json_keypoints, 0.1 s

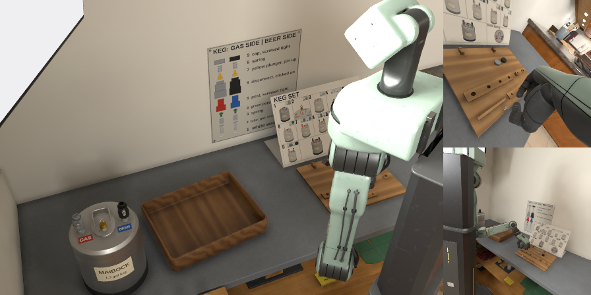R 221 -429 852, 0 1 -100, -6 -100 -1, 5, tips 22 39 129, 24 74 130, 8 53 89, -13 49 80. Base. Camera -234 819 2115, 51 -58 -64, -76 -64 -3
{"arm": {"points": [220.7, -430.5, 972.2, 221.8, -416.8, 852.3, 220.3, -442.1, 852.1], "thumb": [21.9, 38.8, 128.8], "index": [23.7, 74.1, 130.4], "middle": [8.1, 52.5, 89.4], "ring": [-13.3, 48.6, 79.6]}, "base": [0.0, 0.0, 0.000]}

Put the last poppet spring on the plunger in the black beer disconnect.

{"arm": {"points": [215.8, -436.8, 954.3, 216.0, -424.3, 834.3, 214.2, -449.4, 834.3], "thumb": [21.8, 38.9, 128.8], "index": [23.3, 73.9, 130.3], "middle": [8.0, 52.0, 89.0], "ring": [-13.3, 48.7, 79.6]}, "base": [0.1, 0.0, 0.000]}
